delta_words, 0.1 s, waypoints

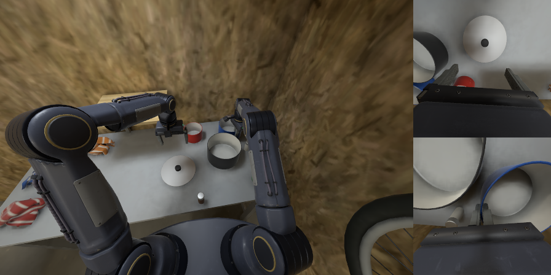R 191 652 615, 0 100 -1, -34 1 94, 5. L -159 520 437, 0 100 0, -100 0 -9, 110. Base. Head -5 48. Camera 733, 0 75 67, 100 0 0

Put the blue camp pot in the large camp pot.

R up 27 away 1 tipaway 0 close 5 L right 0 tipaway 0 B500500500
